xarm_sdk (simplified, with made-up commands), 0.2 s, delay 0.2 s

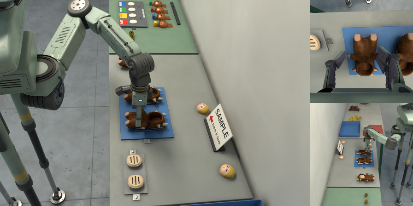R 550 -18 81, -1 -1 -100, 16 99 -1, 84. Base. Camera 368 -729 899, 23 66 -71, 97 -24 8
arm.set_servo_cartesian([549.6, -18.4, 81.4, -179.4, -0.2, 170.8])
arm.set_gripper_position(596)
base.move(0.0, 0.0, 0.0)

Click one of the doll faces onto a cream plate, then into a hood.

arm.set_servo_cartesian([628.3, -94.6, 99.5, -179.6, -0.2, 162.5])
arm.set_gripper_position(471)
base.move(-0.1, -0.1, 0.0)
